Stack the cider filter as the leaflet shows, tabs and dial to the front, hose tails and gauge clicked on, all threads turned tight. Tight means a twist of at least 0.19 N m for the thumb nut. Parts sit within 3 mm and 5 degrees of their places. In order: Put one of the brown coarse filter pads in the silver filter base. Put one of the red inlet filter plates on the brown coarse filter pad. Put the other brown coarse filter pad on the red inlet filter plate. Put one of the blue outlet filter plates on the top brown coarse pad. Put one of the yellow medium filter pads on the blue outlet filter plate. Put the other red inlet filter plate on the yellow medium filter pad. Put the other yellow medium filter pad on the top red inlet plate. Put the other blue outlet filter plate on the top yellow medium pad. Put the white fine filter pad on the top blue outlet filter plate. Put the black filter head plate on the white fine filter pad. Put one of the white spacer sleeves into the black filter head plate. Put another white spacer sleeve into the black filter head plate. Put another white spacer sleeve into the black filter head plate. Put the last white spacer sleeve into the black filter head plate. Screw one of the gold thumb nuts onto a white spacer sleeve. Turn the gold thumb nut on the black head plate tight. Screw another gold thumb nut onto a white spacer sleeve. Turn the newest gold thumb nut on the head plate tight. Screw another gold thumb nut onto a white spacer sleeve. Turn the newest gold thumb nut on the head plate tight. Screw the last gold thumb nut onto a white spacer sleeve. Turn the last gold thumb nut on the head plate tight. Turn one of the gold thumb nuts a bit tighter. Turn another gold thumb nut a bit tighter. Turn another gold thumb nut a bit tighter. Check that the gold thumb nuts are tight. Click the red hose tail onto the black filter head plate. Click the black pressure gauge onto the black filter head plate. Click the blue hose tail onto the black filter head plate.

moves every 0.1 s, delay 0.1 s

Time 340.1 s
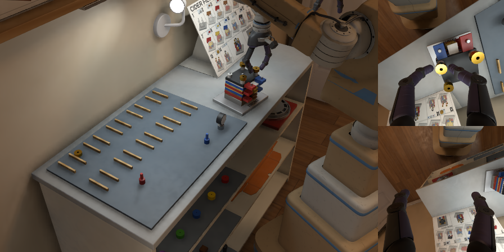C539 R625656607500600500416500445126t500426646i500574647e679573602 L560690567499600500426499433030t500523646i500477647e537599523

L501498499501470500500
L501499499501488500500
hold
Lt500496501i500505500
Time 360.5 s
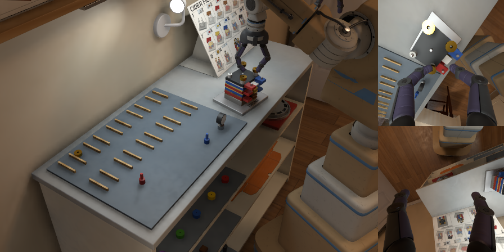C539 R625656607500600500416500445126t500426646i500574647e679573602 L552684555500600500600500505035t500526646i500475647e534585511

L470501458499453500500e475512458
L468503456499452500500e479511455
L470504460499452500500e484512458
L470504464499452500500e488513461
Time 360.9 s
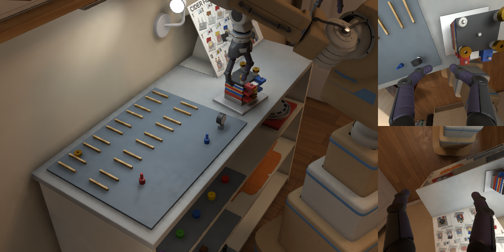C539 R625656606500600500416500445126t500426646i500574647e679573602 L539685537500600501572499570035t500526646i500475647e522591491

L468506464499456500500e491515461
L465507463499461501500
L464507462499465501500
L463507460500466501500
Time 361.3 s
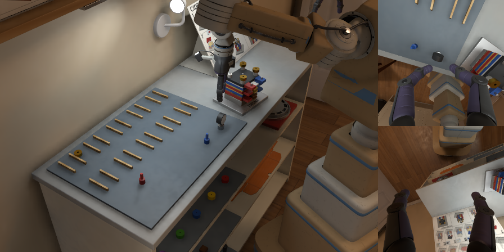C539 R625656606500600500416500446126t500426646i500574647e679573602 L524688521501600500513500599035t500526646i500475647e518598471

L463507460500466501500
L463507460499466501500
L463507461499467501500
L463507461499466501500
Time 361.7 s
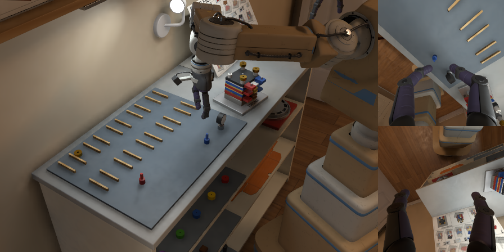C539 R625656606500600500416500445126t500426646i500574647e679573602 L508692503501600501462500592035t500526646i500475647e518608453

L463507461499466501500
L462507460499466501500
L462506461499467502500
L462506461499466502500
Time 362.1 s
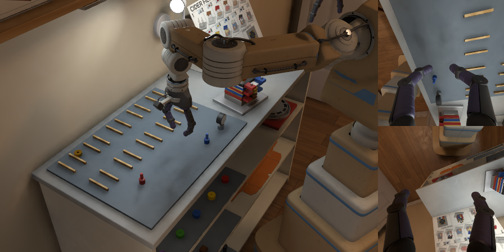C539 R625656606500600500416500446126t500426646i500574647e680573602 L491696486502600501421501561035t500526646i500475647e521615445

L463506462499467502500
L464505464499469502500
L473503473499476501500
L482501482499484502500
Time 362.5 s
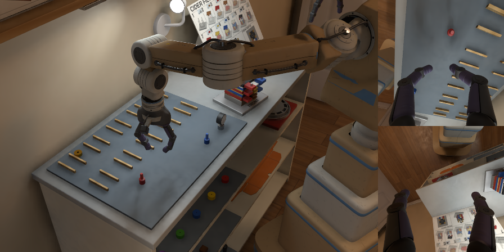C539 R625656606500600500416500446126t500426646i500574647e680573602 L474700468501600501401501511035t500526646i500475647e520616448

L491499492499493502500
hold
hold
hold
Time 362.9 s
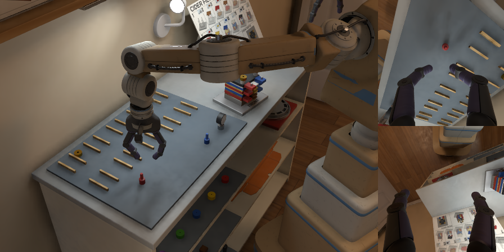C539 R625656607500600500416500445126t500426646i500574647e680573602 L470701465500600500400500501035t500526646i500475647e519615449

hold
hold
L503497501
hold
hold
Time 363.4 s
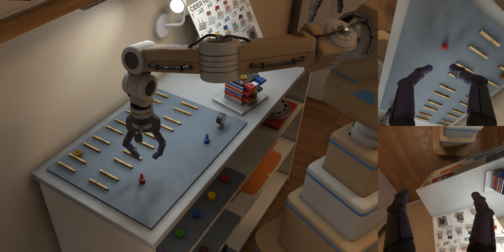C539 R625656606500600500416500446126t500426646i500574647e680573602 L470701465500600500400500502035t500526646i500475647e519615449

hold
B499501499
B496504495
B492510490
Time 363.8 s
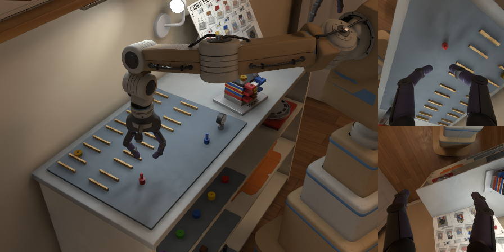C539 R625656606500600500416500446126t500426646i500574647e680573602 L470700465500600500400500502035t500526646i500475647e519615449

B488515485
B485520481
B481525476
B478529472
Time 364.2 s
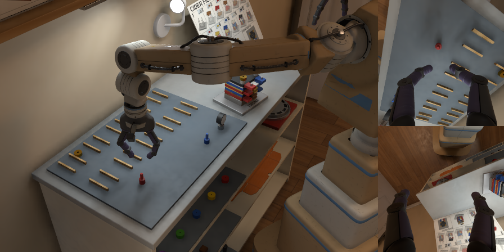C539 R627656598500600500413500450126t500426646i500574647e681573592 L465700465500600500400500507035t500526646i500475647e514615447

B474533468
B472536465
B470539462
B468542460
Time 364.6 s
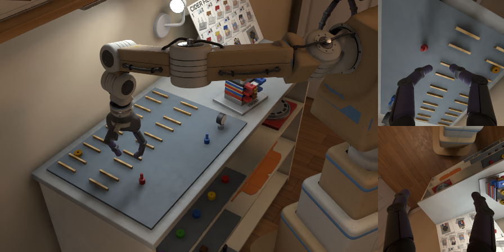C539 R630656580500600500408500460126t500426646i500574647e683573566 L454700467500600500402500518035t500526646i500475647e499615443

B467544458
B467545457
B466545457
B466544457
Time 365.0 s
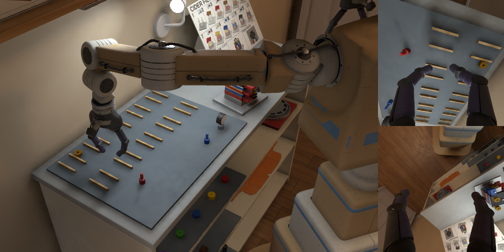C539 R631656562500600500404500471126t500426646i500574647e682573546 L443700470500600500404500529035t500526646i500475647e487615441

B468543458
B469542460
B471538463
B473536465
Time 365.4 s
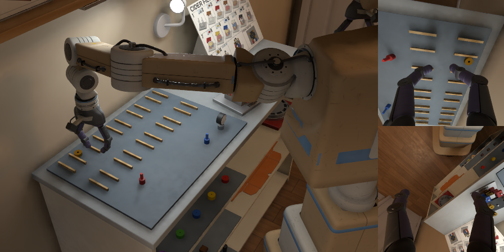C539 R629656543500600500401500483126t500426646i500574647e678573520 L431701474500600500409500541035t500526646i500475647e471615440

B475533468
B478528473
B481524477
B485519481
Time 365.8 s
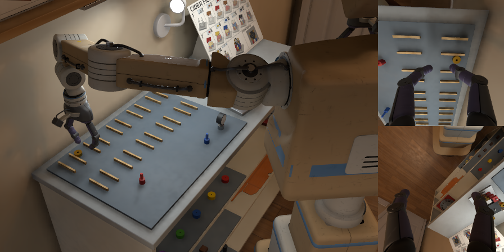C539 R627656528500600500400500492126t500426646i500574647e673573500 L423701478500600500413500549035t500526646i500475647e459615441

B489514486
B493509491
B497505496
hold
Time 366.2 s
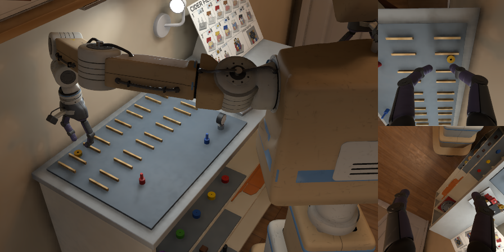C539 R625656523500600500400500496126t500426646i500574647e670573491 L420700480500600500415500553035t500526646i500475647e454615441

hold
hold
hold
L498503500
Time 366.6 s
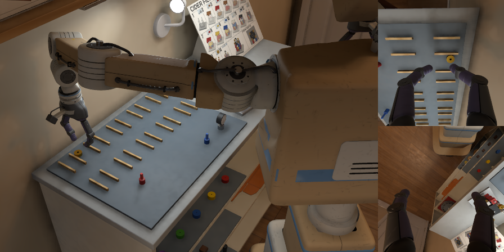C539 R625656523500600500400500496126t500426646i500574647e670573491 L420700480500600500415500553035t500526646i500475647e453615441

L495509504500499500500
L491517509500497500500
L488524511500497500500e513518538
L491527508e512525533
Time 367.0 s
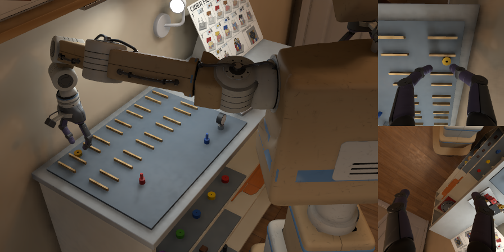C539 R625656523500600500400500496126t500426646i500574647e670573491 L417707483501600500413501550035t500526646i500475647e455616448

L497524503e508523519
L500515500e506516508
L501509498e504511504
hold
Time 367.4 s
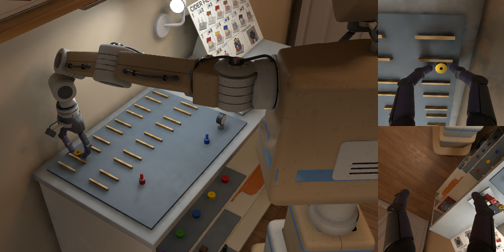C539 R625656523500600500400500496126t500426646i500574647e670573491 L415716485501600500413501550035t500526646i500475647e459625457

L502499499
Lt500495500i500505500
hold
Lt500495500
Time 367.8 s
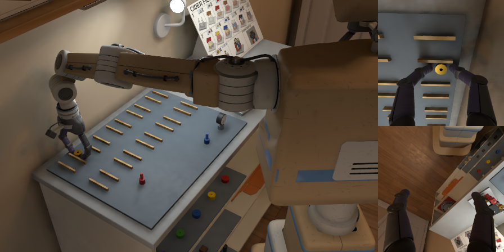C539 R625656523500600500400500496126t500426646i500574647e669573491 L415717485500600500413500550029t500523646i500477647e459626458

Lt500495500i500505500
Lt500495500i500505500
Lt500495500i500505500
Lt500495500i500502500
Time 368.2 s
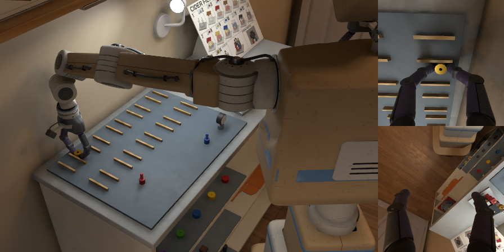C539 R625656523500600500400500496126t500426646i500574647e669573491 L414717485500600500413500550022t500519646i500480647e459626458

Lt500497499i500505499
Lt500493497i500511496
Lt500491496i500516494
hold
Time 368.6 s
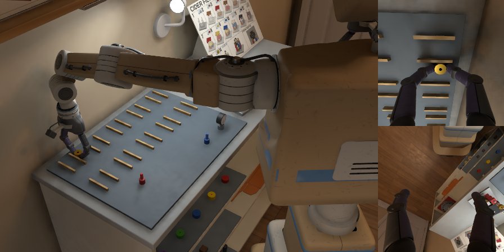C539 R625656523500600500400500496126t500426646i500574647e669573491 L414717485500600500413500550019t500517646i500481646e459626458

Lt500491497
hold
hold
L502492498
L503484498
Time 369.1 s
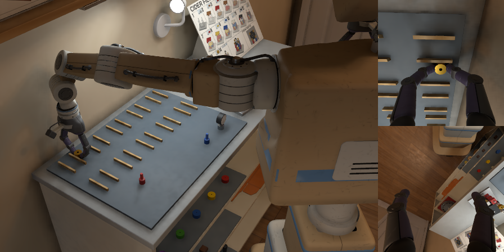C539 R625656523500600500400500496126t500426646i500574647e670573491 L414717485500600500413500550018t500517646i500482646e459626458

L507472498
L512464498500498500500
L520472497500492500500
L526485498500486499500
